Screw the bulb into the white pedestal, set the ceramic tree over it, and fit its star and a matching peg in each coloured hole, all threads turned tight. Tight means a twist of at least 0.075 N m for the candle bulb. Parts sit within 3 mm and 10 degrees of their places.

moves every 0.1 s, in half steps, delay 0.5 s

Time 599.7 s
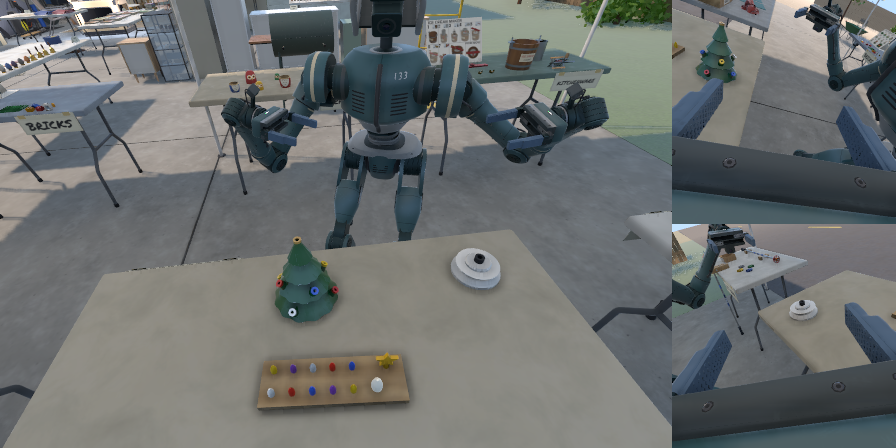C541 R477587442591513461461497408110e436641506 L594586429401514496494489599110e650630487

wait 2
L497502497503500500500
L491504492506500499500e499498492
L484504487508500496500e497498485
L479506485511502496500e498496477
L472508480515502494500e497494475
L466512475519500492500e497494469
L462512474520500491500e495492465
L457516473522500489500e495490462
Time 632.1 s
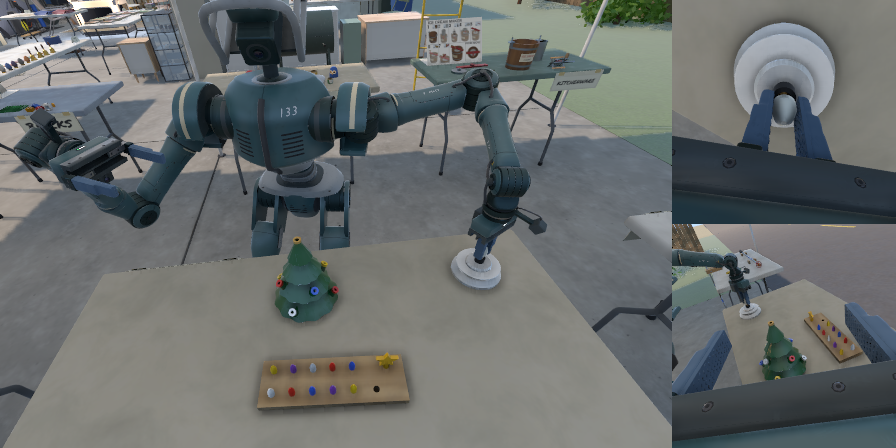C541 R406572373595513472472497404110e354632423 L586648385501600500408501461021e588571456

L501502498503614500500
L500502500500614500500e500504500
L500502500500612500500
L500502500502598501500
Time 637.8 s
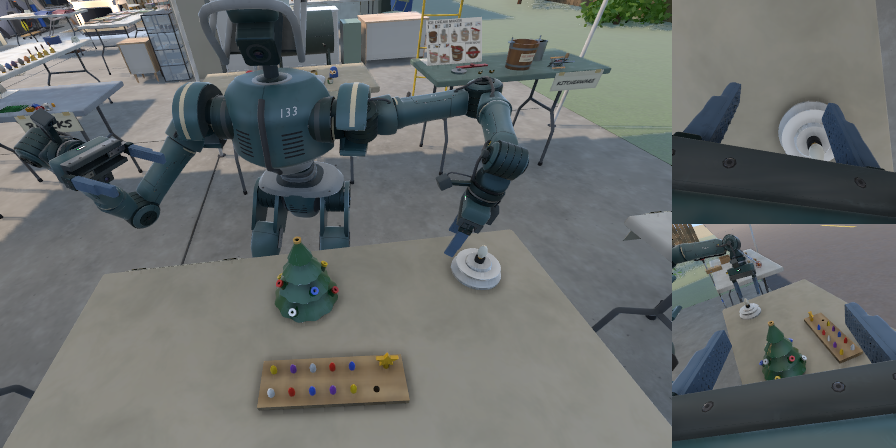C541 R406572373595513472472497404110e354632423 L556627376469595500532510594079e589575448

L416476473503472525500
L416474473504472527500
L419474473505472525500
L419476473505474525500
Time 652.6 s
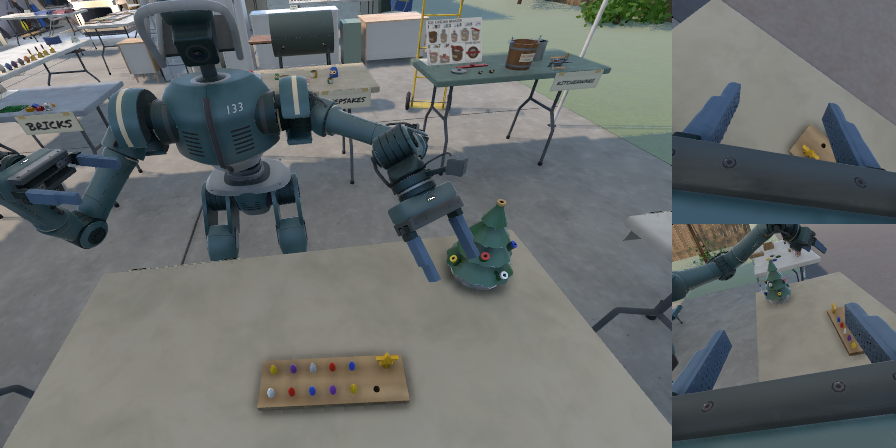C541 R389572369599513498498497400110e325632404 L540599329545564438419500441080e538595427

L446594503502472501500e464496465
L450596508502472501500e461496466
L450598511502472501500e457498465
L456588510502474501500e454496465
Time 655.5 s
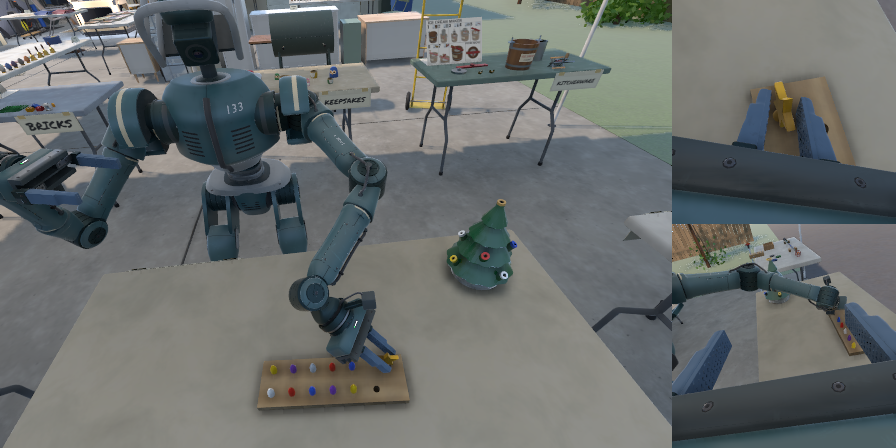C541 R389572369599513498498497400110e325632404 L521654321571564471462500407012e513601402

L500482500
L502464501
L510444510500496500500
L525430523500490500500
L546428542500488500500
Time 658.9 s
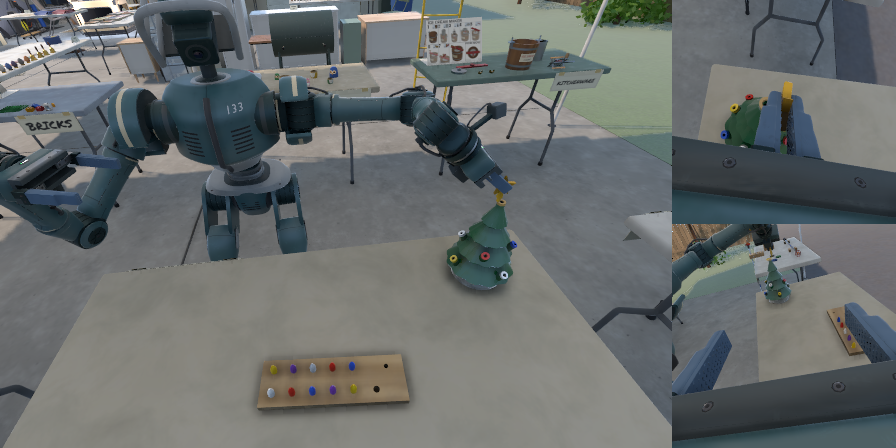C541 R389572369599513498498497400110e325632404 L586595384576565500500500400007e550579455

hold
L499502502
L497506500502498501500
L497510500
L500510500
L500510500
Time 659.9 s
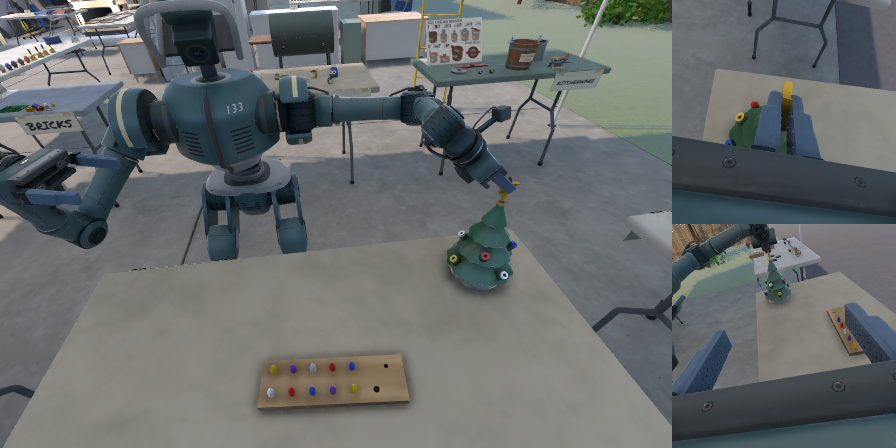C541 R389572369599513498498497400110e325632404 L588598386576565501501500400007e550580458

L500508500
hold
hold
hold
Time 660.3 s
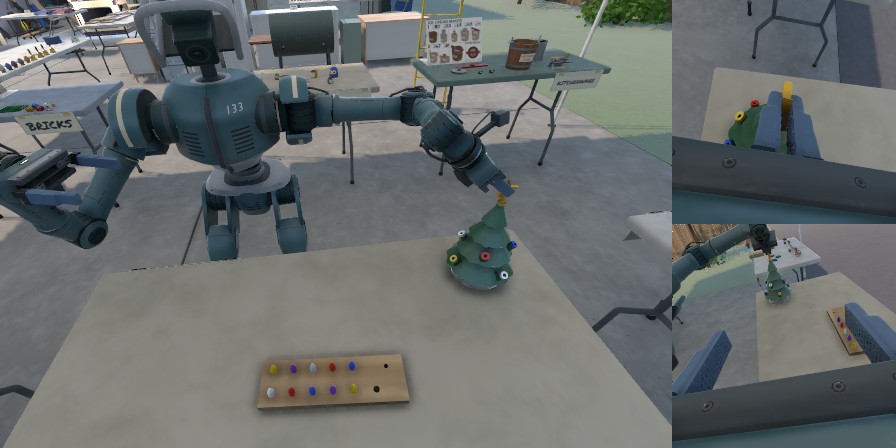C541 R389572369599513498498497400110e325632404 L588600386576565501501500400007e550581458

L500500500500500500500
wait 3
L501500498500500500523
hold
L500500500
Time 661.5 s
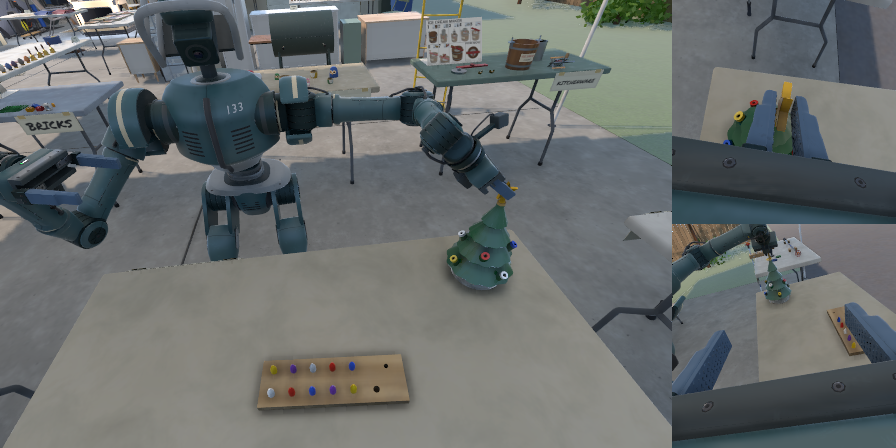C541 R389572369599513498498497400110e325632404 L588601386577564501501500400029e550581458

L474466500
L464450499
L458450489502506501500
L452468461503518500500
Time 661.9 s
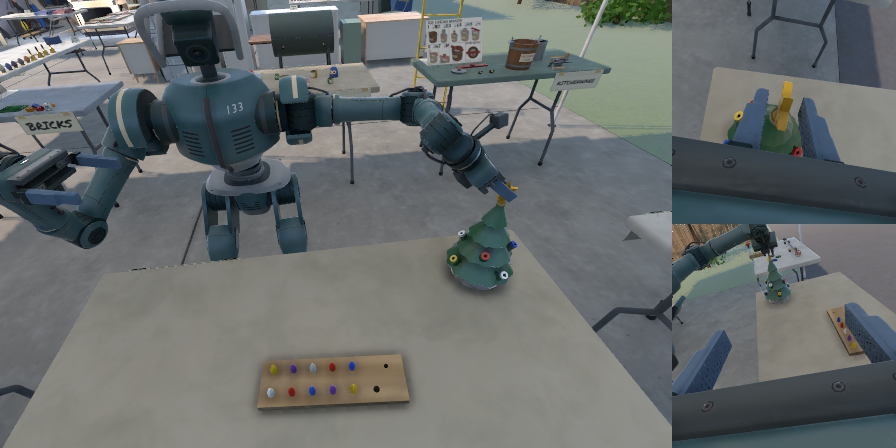C541 R389572369599513498498497400110e325632404 L588601386577564501501500400030e550581458

L449490435503528497500
L449508423504534495500
L451516421504538495500
L448520421504538498500
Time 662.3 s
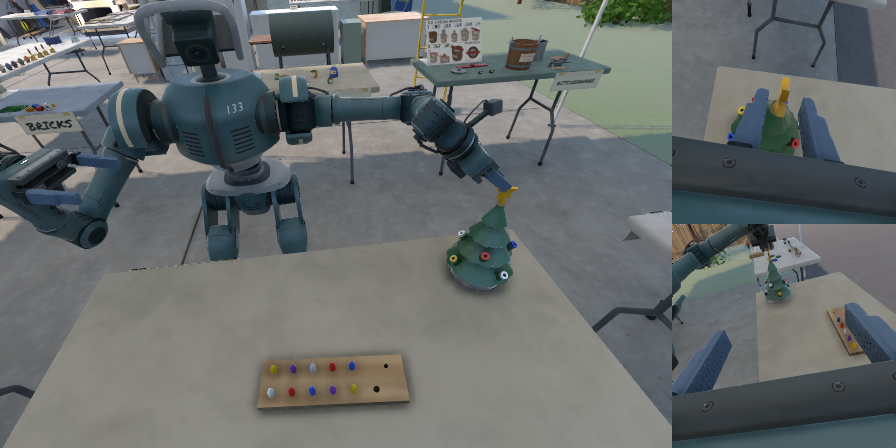C541 R389572369599513498498497400110e325632404 L581592385576565500500500400030e549579455

L445522425504538498500
L441528426504538498500
L438534431501538498500e492502475
L431542436503538500500e492504475
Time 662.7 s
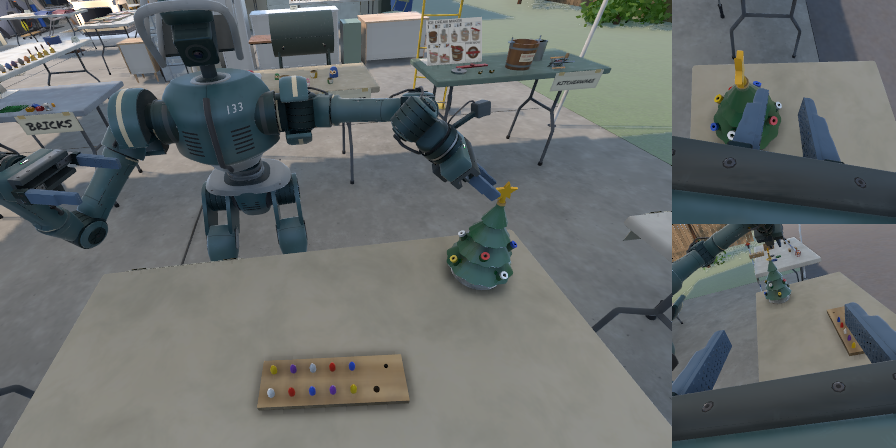C541 R389572369599513498498497400110e325632404 L570592368576563481473504404030e548579448

L427546441503536500500e490508474
L423552442503538503500e490512474
L419556447503538503500e491512477
L416560455503536503500
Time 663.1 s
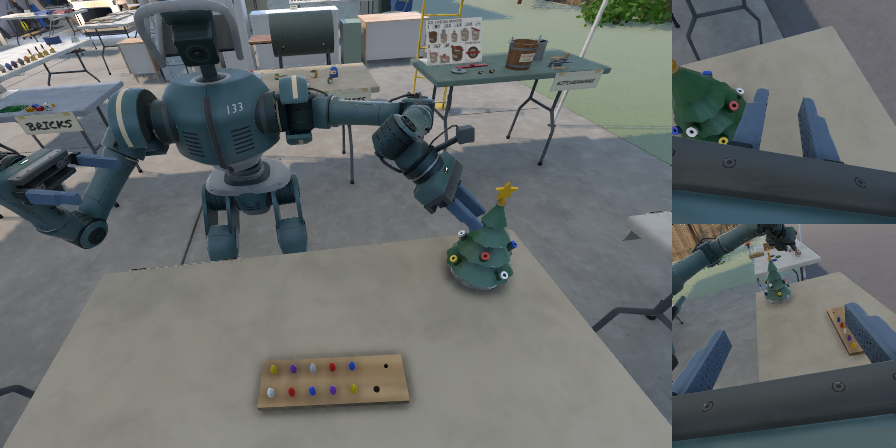C541 R389572369599513498498497400110e325632404 L559597354570562465451506413030e546580441

L414562460502536504500
L414564466501536506500
L413566470501534506500
L414568476502534507500
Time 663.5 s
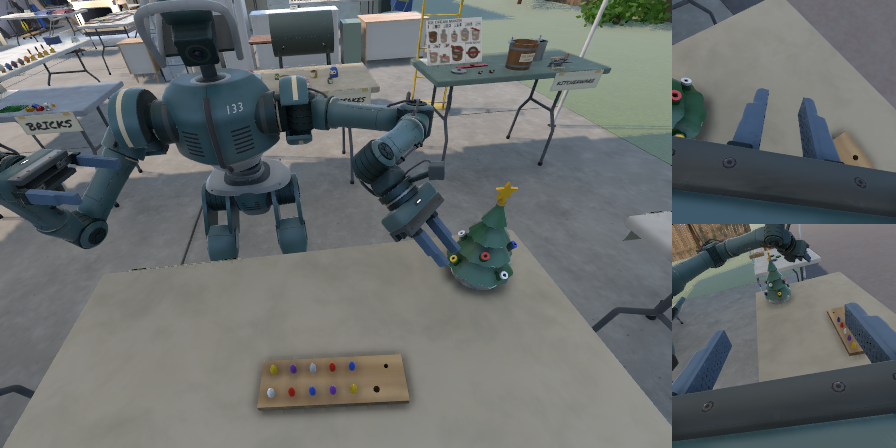C541 R389572369599513498498497400110e325632404 L543608342558564449429508430030e544582436

L413568480502532507500
L412570485502532507500e486520479
L410570486502532507500e485520477
L411570489501532506500e484526479
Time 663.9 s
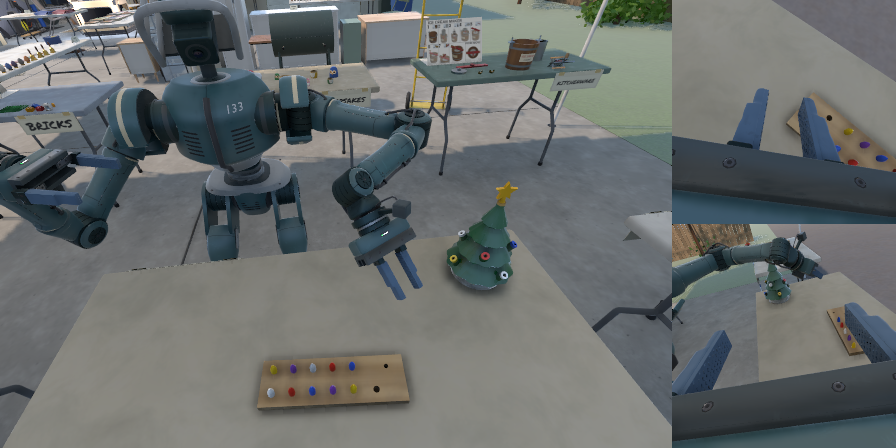C541 R389572369599513498498497400110e325632404 L522623333539566436412506453030e542586431

L419566491501528506500e481526476
L434554493501522506500
L454536496501516506500
L477518499
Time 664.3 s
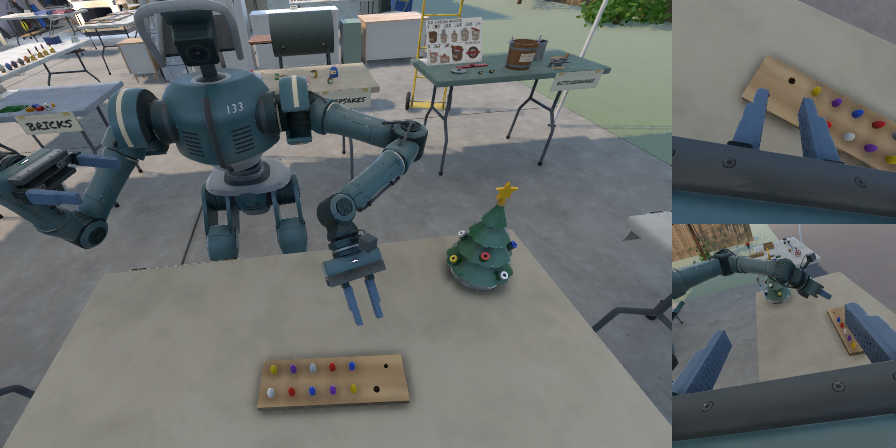C541 R389572369599513498498497400110e325632404 L506636330522569431404503472030e539591426

hold
hold
hold
hold
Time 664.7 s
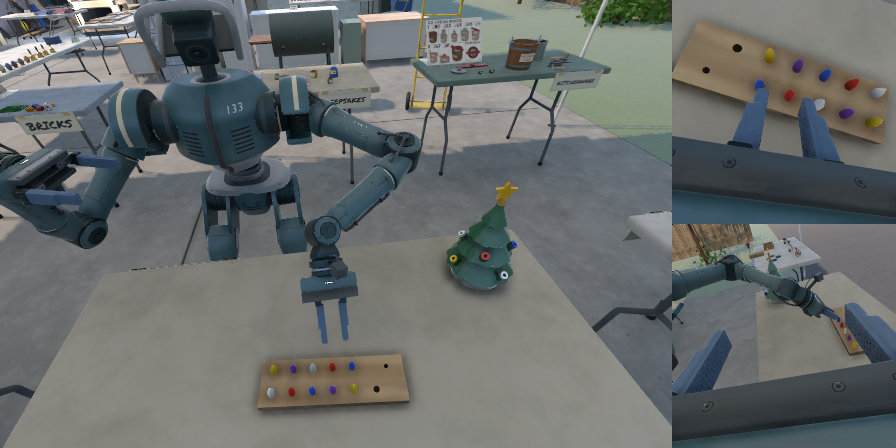C541 R389572369599513498498497400110e325632404 L491649328507570429401499489030e535596422

hold
L501498498
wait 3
L502520488501502498491
L502538476
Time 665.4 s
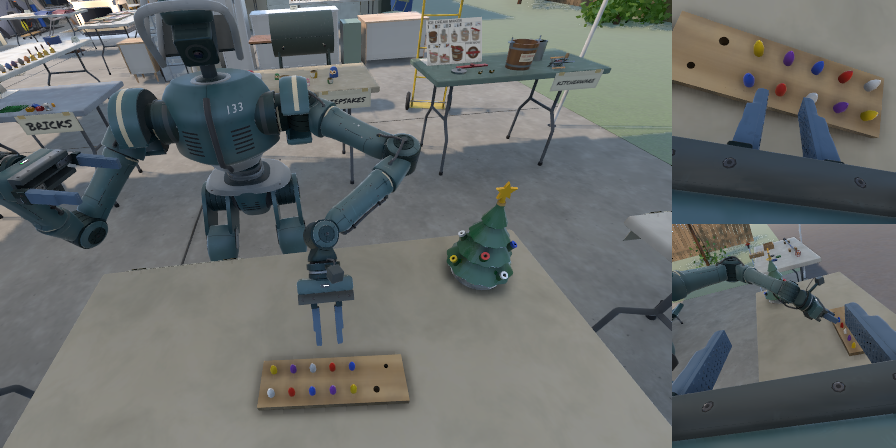C541 R389572369599513498498497400110e325632404 L491649328507570429401499490030e535596422

L503542471
L502534473
L502524476
L502518478
hold
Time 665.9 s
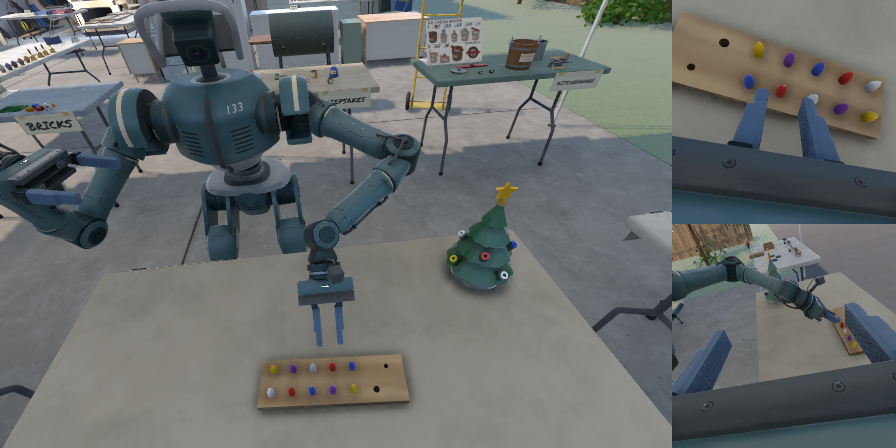C541 R389572369599513498498497400110e325632404 L492652325507570429400500490021e534598421

L501502496
hold
hold
hold
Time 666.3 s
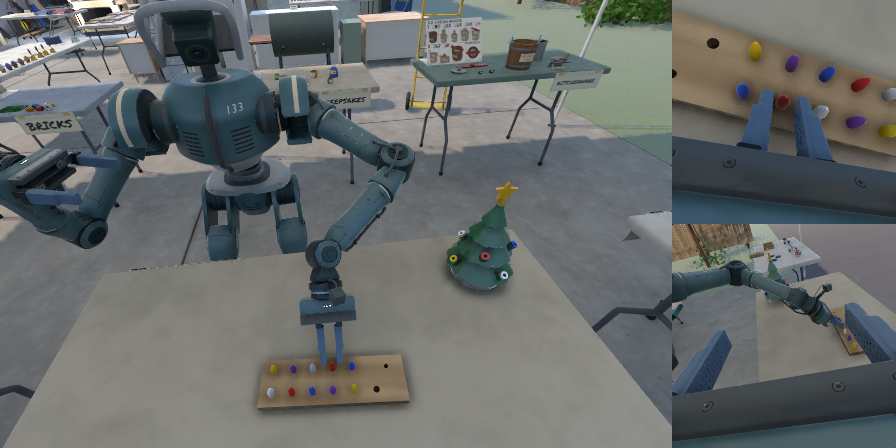C541 R389572369599513498498497400110e325632404 L492658320507570429400500490021e530601417

hold
hold
L499500502
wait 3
L500500500500500500479
hold
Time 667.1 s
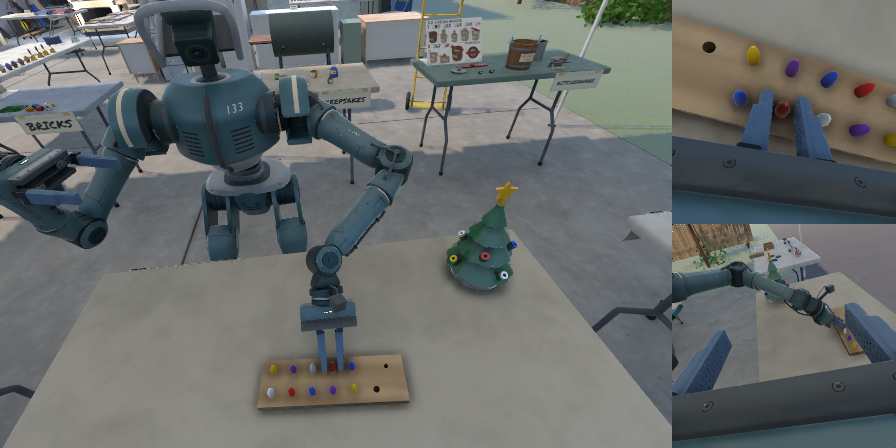C541 R389572369599513498498497400110e325632404 L492658319507570429400500491021e530601417

hold
hold
hold
hold
L500492500
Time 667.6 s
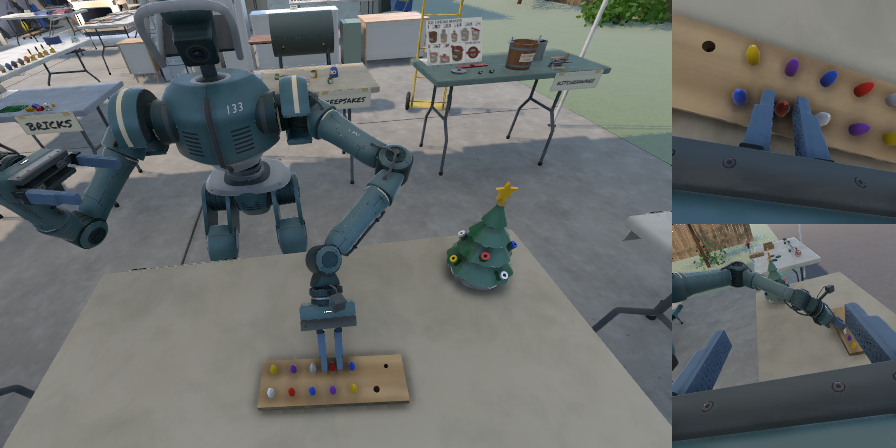C541 R389572369599513498498497400110e325632404 L492658319507570429400500490012e530601417

L500476500
L506454502499498502500
L516434508499494504500
L536428519498494506500e533462532
L560430531498492506500
L576436539499492507500
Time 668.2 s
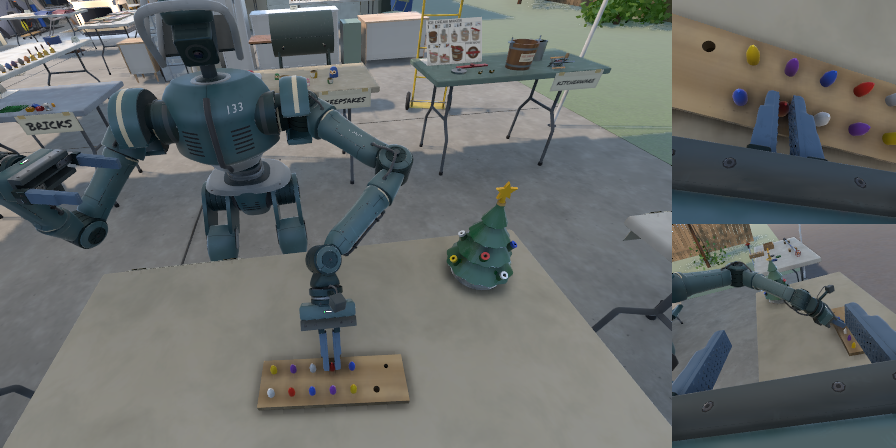C541 R389572369599513498498497400110e325632404 L492657319507570429400500490011e530600417

L580436542498492509500
L580436542498492509500
L580436542498492509500
L580438542499492507500
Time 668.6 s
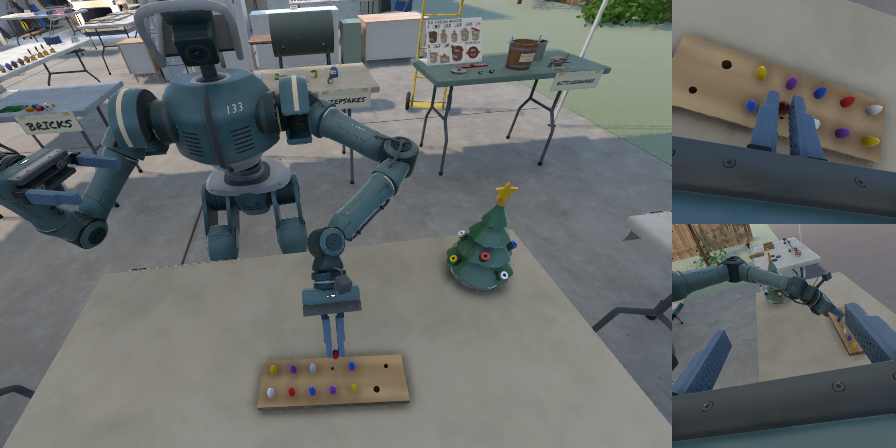C541 R389572369599513498498497400110e325631404 L499642323508569428401496486011e537593424

L581438540499492507500
L580438542499492507500
L580438542498492509500
L580436542498490509500
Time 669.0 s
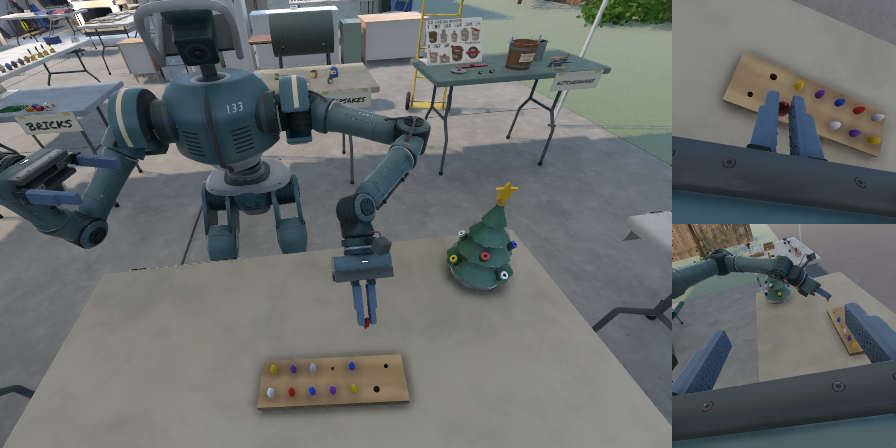C541 R389572369599513498498497400110e325632404 L514630331507568427402490481011e545588439

L581436540499490507500
L580438542499492507500
L580438542498492509500
L580438542498492509500
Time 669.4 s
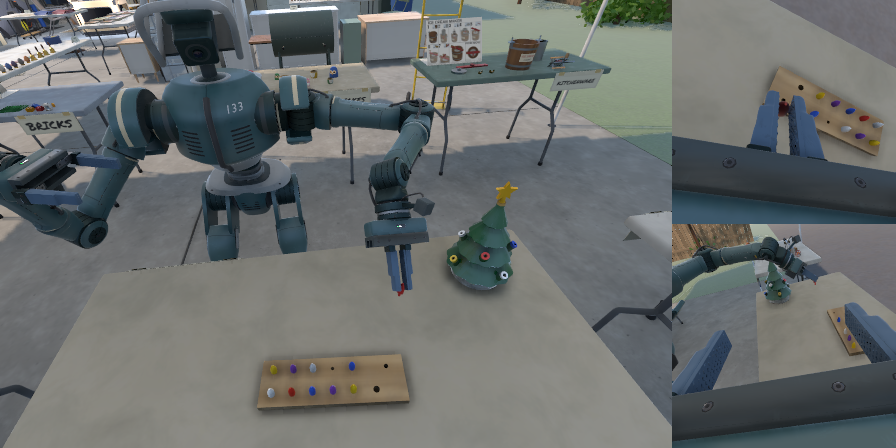C541 R389572369599513498498497400110e325632404 L531617341508568427405484475011e549584453

L580436542496492507500
L580436542498490506500
L580438542499490507500
L581440543498492509500
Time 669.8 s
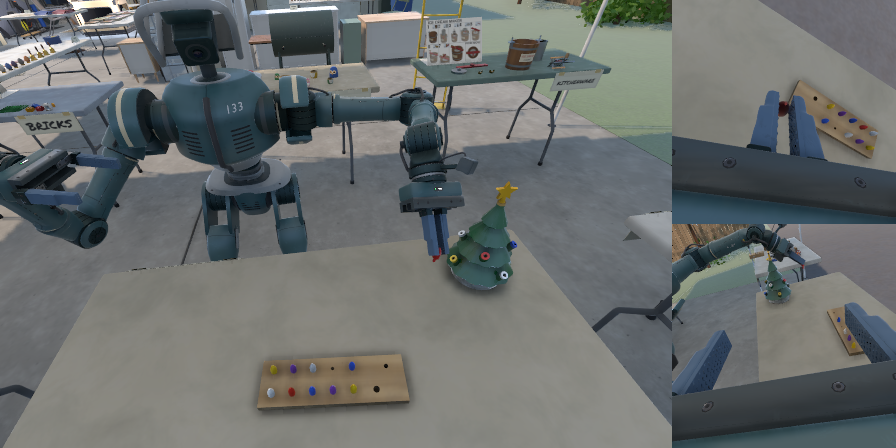C541 R389572369599513498498497400110e325632404 L549602351508567427408476469011e550581464

L583442544498492509500
L583450547498490509500
L585462548498488512500
L586486552497486513500
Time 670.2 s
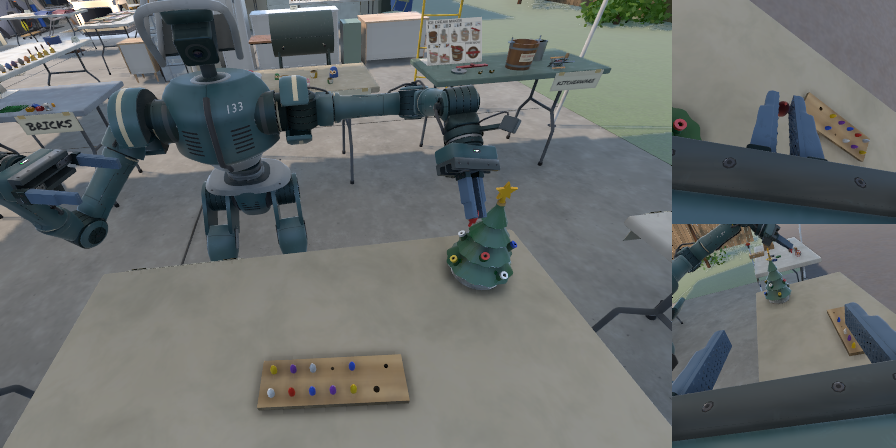C541 R389572369599513498498497400110e325632404 L564590359509567426411471464011e550580469

L583518557497484513500
L569550554497484513500
Re500502500 L553576546497486513500e495514547
L537592538498488512500e494516549
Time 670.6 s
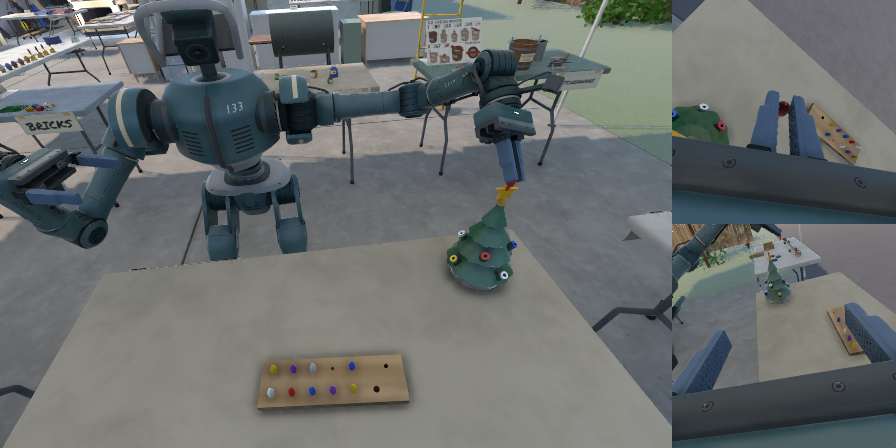C541 R389572369599513498498497400110e325632404 L584578371509566425417463458011e550580469

L523600532497490510500e492512551
L513604526498492509500e493508546
Re501500498 L508606525498492509500e491510536
L509606523500492510500
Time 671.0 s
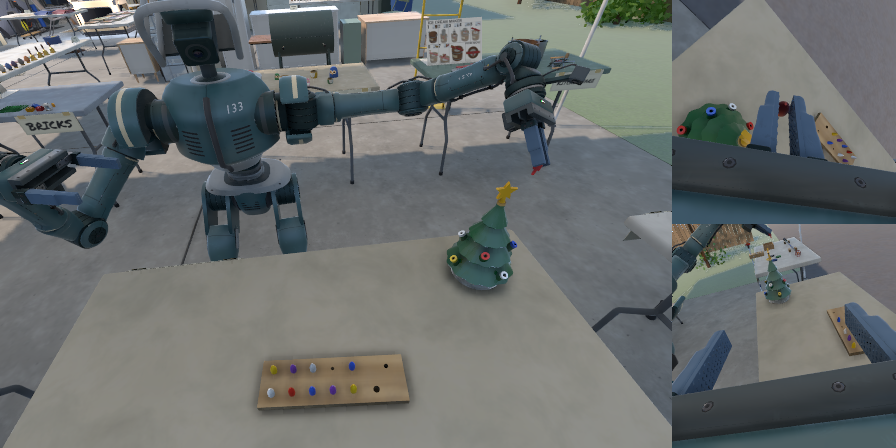C541 R389572369599513498498497400110e325632404 L597584381510565425425455451011e550581476

L509606523498492509500
L508596522499492507500
L508576519499494507500
L506548512499496504500
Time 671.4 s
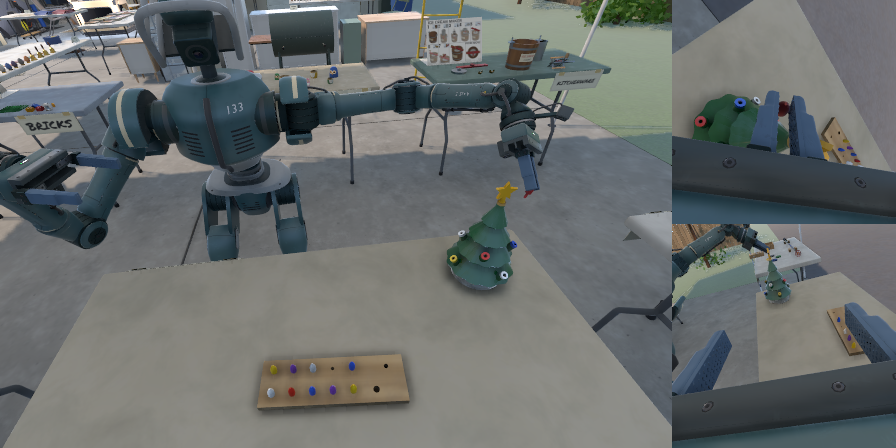C541 R389572369599513498498497400110e325632404 L602609388511564424433448447011e548583486

L502522504
hold
hold
hold
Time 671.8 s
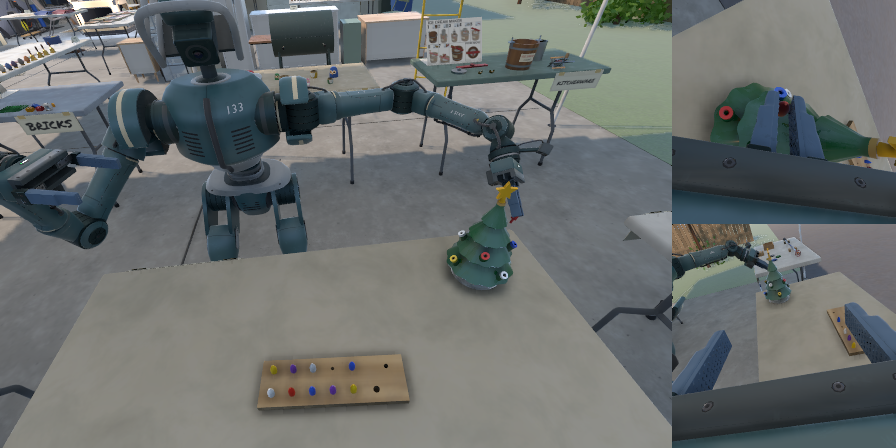C541 R389572369599513498498497400110e325632404 L603627393511564424439445444011e547584489

hold
L512524510
L522548521e503514490
L520554519500500503500e502516488
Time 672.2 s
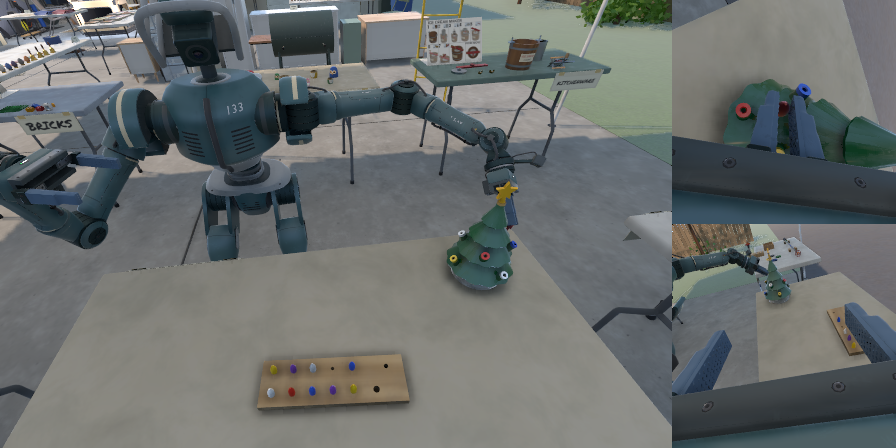C541 R389572369599513498498497400110e325632404 L604632394512564424440444443011e547585489

L511544512
L503524505
hold
L500500500
hold
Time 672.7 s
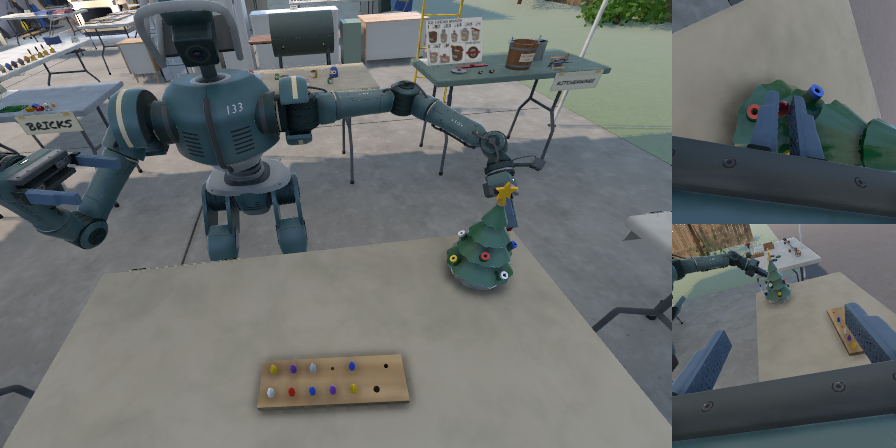C541 R389572369599513498498497400110e325632404 L607639397511564424440443443011e547587487

hold
L498504499500502497500
L497506497
L497508497
L495508496
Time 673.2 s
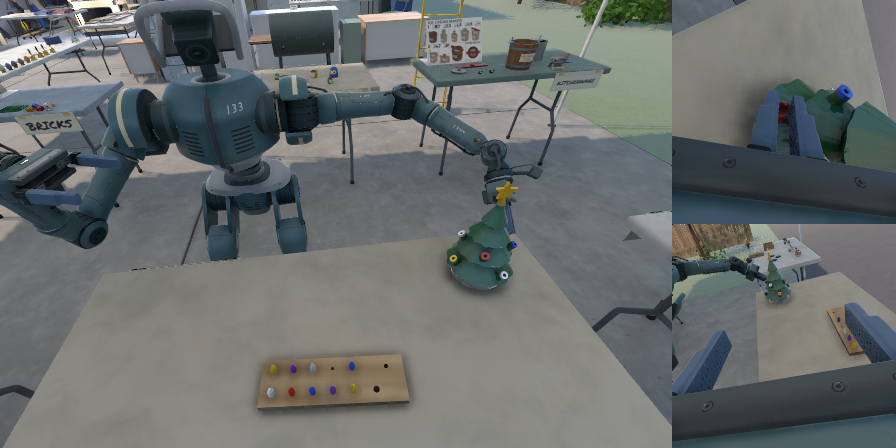C541 R389572369599513498498497400110e325632404 L607642397511564424441443443011e547587486

L494508498
L494508498
L496508499
L495508496
L495508496
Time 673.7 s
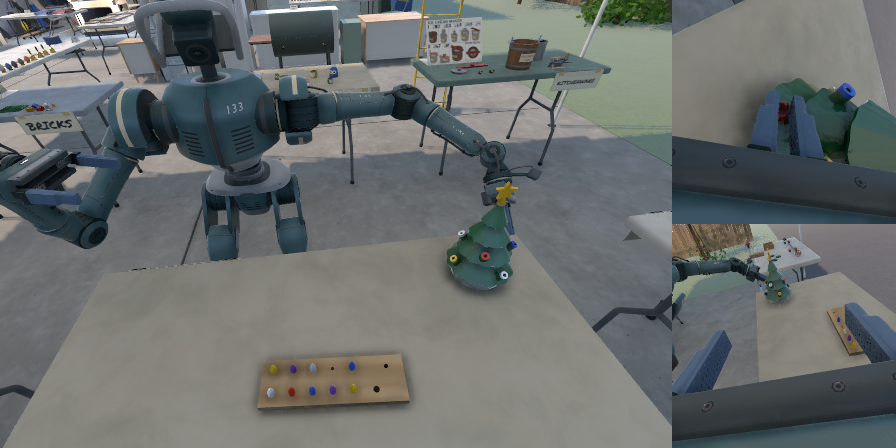C541 R389572369599513498498497400110e325632404 L607644397511564424439444444011e547587486

L497506497
L498504499
hold
hold
